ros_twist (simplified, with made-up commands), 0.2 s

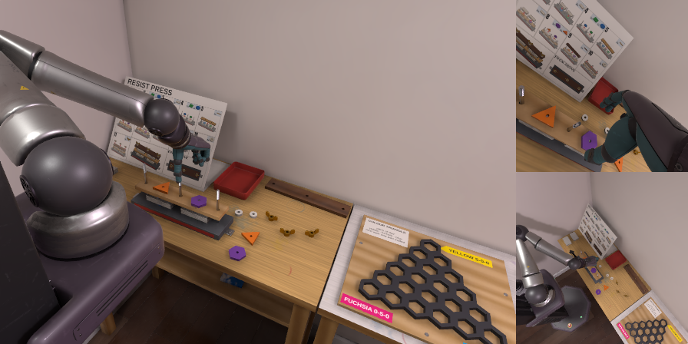R 437 56 171, 1 0 -100, 100 0 1, 81, tips 15 -1 124, 23 95 125, 6 95 125, -10 40 65, -22 40 58. Base. Camera -204 -398 700, 77 30 -56, 41 -91 8

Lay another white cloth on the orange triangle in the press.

twist: {linear: {x: 0.021, y: 0.227, z: -0.027}, angular: {x: 0.01, y: 0.00, z: 0.18}}
gripper: {position: 0.081}
thumb: {thumb_x: 0.000, thumb_y: 0.000, thumb_z: 0.000}
index: {index_x: 0.000, index_y: 0.000, index_z: 0.000}
middle: {middle_x: 0.000, middle_y: 0.000, middle_z: 0.000}
ring: {ring_x: 0.000, ring_y: 0.000, ring_z: 0.000}
little: {little_x: 0.006, little_y: -0.001, little_z: -0.001}
cmd_vel: {linear: {x: 0.000, y: 0.000}, angular: {z: 0.00}}
